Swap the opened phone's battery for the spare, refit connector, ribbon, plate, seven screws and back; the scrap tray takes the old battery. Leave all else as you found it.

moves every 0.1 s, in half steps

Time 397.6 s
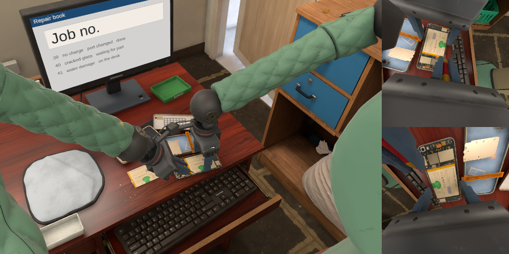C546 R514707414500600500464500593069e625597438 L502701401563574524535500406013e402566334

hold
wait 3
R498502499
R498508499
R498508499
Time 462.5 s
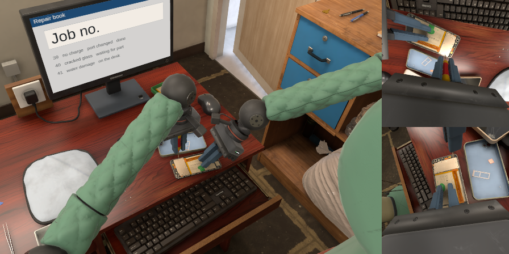C546 R514708412436574478467500594013e662611424 L497696415501600499418500443013e431687317

L517510514500390500500e538516511
L508508509500408500500e509498511
L503506503500436500500e487484509
L500502500500464500500e482482508
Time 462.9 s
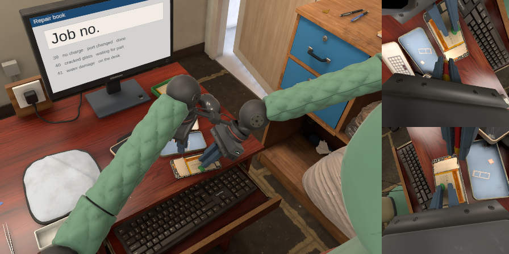C546 R514708412436574478467500594013e662611424 L499698417501600500465500406013e434688318

L500498497
hold
hold
hold
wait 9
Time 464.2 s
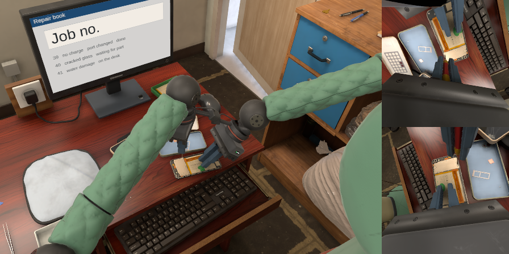C546 R514708412436574478467500594013e662611424 L499698417501600499475500403013e433687319

Le491486508
Le468464515
Le453448520
Le450442521
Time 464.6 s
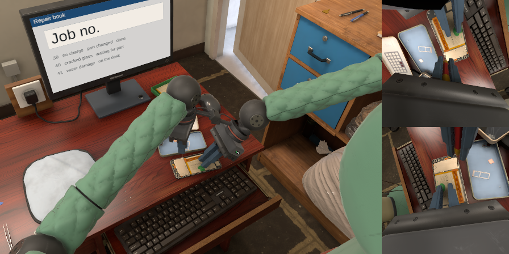C546 R514708412436574478467500594013e662611424 L499698417501600500475500403013e427681320

Le453438520
Le455434522
L501496498e459432523
Le463434521
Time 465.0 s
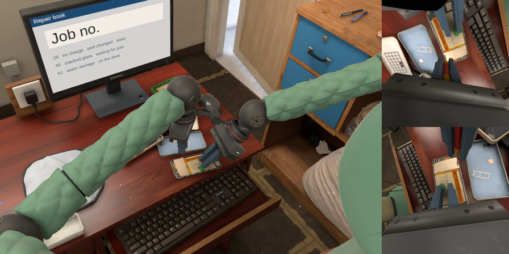C546 R514708412436574478467500594013e662611424 L499698417501600500475500403013e417667324

Le466428524
R500508494 Le468428522
Le472428523
Le476426524
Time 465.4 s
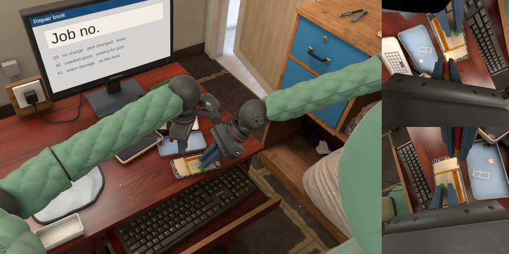C546 R514708412436574478467500594013e662611424 L499698417501600500475500403013e409652329

Le482426524
Le485424524
Le488424524
Le492426525
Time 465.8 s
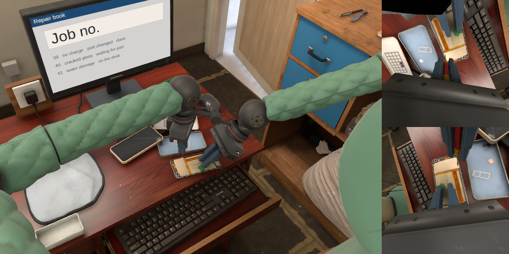C546 R514708412436574478467500594013e662611424 L499698417501600500475500403013e405635333

Le496424526
Le500426524
Le505422525
Le508422525
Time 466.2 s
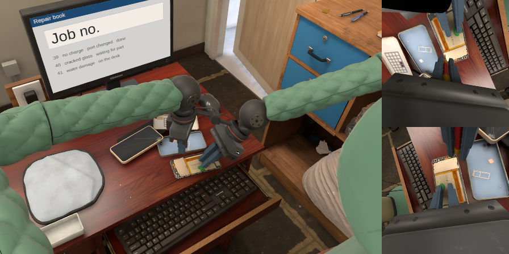C546 R514708412436574478467500594013e662611424 L499698417501600500475500403013e404618338

Le513428525
Le514444520
hold
hold
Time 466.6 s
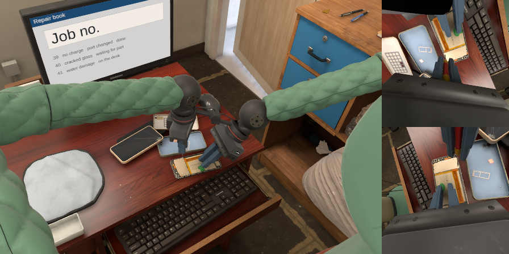C546 R514708412436574478467500594013e661610424 L499698417501600499475500403013e405605341

hold
L497500497
L500502497
L500504497
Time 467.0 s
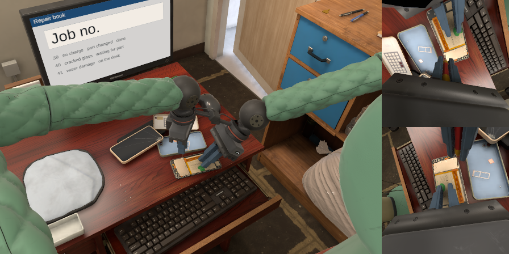C546 R514708412436574478467500594013e662610424 L499699417501600499475500403013e405606341

hold
hold
L500500497
hold
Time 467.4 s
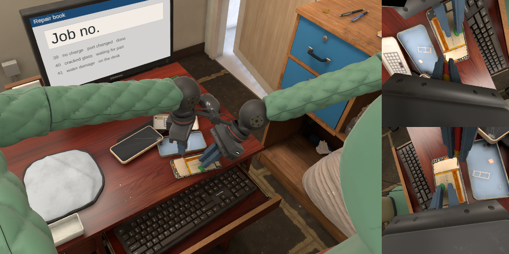C546 R514708412436574478467500594013e662611424 L499699417501600499475500403013e405606341

hold
hold
L498502499
hold
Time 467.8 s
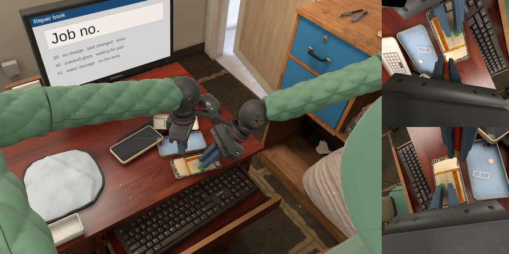C546 R514708412436574478467500594013e662611424 L499699417502600499475500403013e405606341

hold
L498502499502500501500
hold
hold
hold
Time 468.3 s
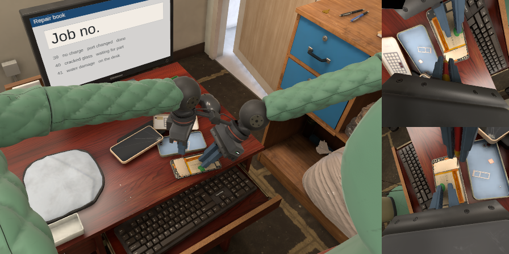C546 R514708412436574478467500594013e662611424 L499699417501600499475500403013e405606341

L498498499
L498496499
L500494497501500498500
L500492497
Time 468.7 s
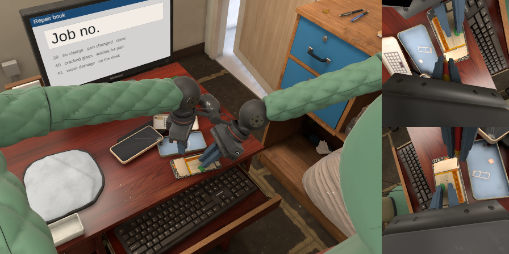C546 R514708412436574478467500594013e662611424 L499699417501600500475500403013e405606341

L500494497
L500498497
L500500497
L500500497
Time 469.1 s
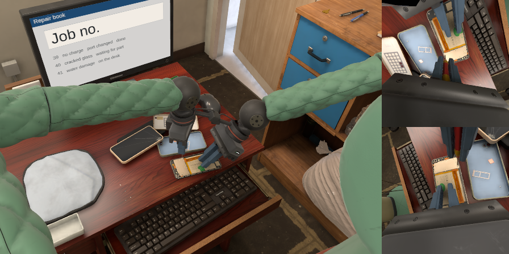C546 R514708412436574478467500594013e662611424 L499699417502600500475500403013e405606341

L500500497e511502509
L500500497
L500500500
hold
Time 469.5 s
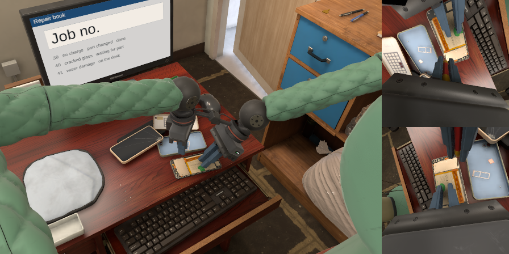C546 R514708412436574478467500594013e662610424 L499699417502600500475500403013e405605341

hold
L500502497
hold
hold
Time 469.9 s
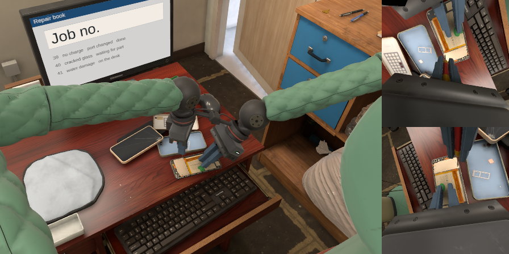C546 R514708412436574478467500594013e662610424 L499699417502600500475500403013e405605341

hold
hold
hold
L500498497
L500496497
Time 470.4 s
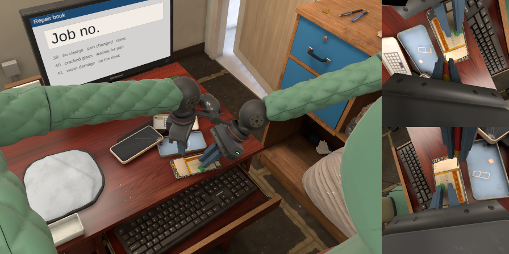C546 R514708412436574478467500594013e662611424 L499699417502600500475500403013e405605341

L498494499
L498492499
L500494497
L500498497
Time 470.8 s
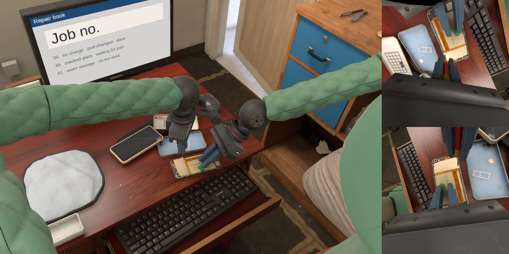C546 R514708412436574478467500594013e662611424 L499699417502600500475500403013e405605341

L501502498
hold
L500500497
hold
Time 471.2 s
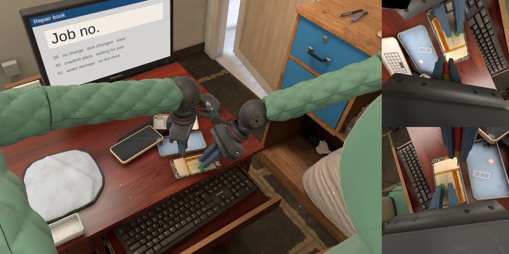C546 R514708412436574478467500594013e662610424 L499699417502600500475500403013e405606341

L500500497
hold
hold
L498500499
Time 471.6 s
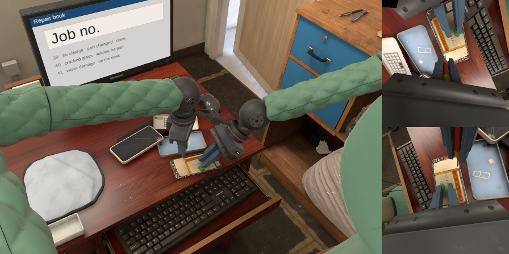C546 R514708412436574478467500594013e662610424 L499700417502600500475500403013e405606341

hold
hold
L500498497500500503500
hold
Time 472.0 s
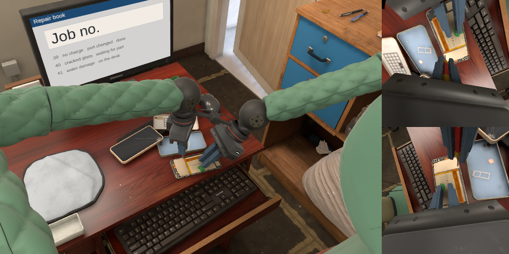C546 R514708412436574478467500594013e662611424 L499700417501600500475500403013e405606341

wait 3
L498498499
L498500499
hold
hold
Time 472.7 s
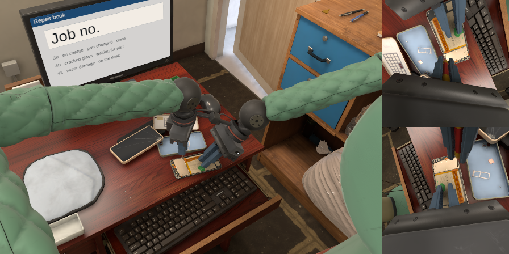C546 R514708412436574478467500594013e662611424 L499700417501600500475500403013e405606341

hold
L498494499
L497490497
L497486497
L500486497
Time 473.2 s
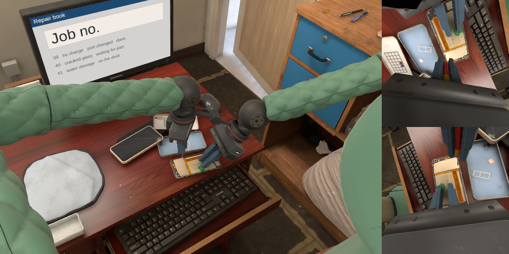C546 R514708412436574478467500594013e662610424 L499698417501600500475500403013e405605341

hold
L500494497
hold
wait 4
L500504497
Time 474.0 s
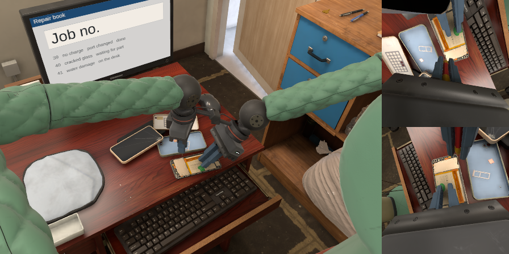C546 R514708412436574478467500594013e662611424 L499698417501600500475500403013e405605341

L498510499
L498510499
hold
L500500497
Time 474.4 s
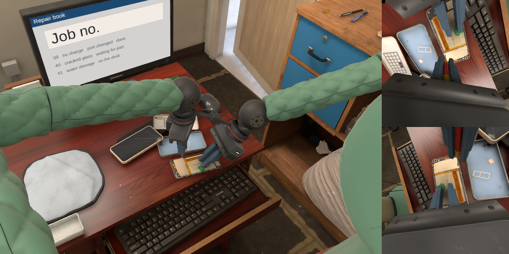C546 R514708412436574478467500594013e662610424 L499700417501600500475500403013e405606341

hold
hold
hold
hold
L500498497
L500496497
hold
hold
L500498497
L500500497
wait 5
L498498499
L498496499501500498500
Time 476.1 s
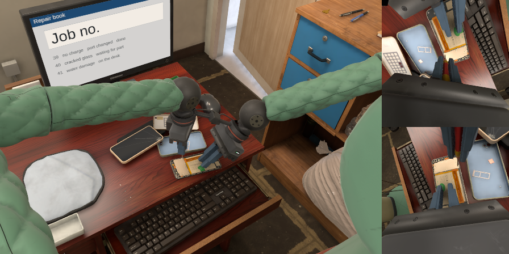C546 R514708412436574478467500594013e662611424 L499700417501600500475500403013e405606341

hold
hold
L500498497
L500500500499500502500
hold
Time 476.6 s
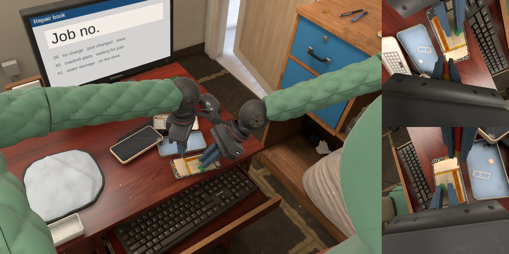C546 R514708412436574478467500594013e662611424 L499700417501600500475500403013e405606341

L500500497
L500500497
L500500497502500501500
hold
